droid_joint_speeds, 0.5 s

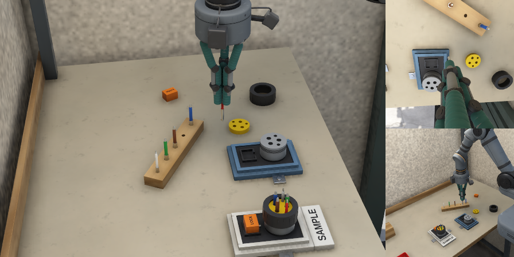R joints 2 -13 28 121 -10 36 -40, 532 56 996, 2 0 -100, 69 -73 1, 3. Torso joints 856. Camera 674 1090 1677, -6 -81 -59, -99 11 -4

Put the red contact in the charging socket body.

[-0.23, -0.13, -0.37, 0.63, 0.08, -0.30, 0.44, 1.00, 0.000]
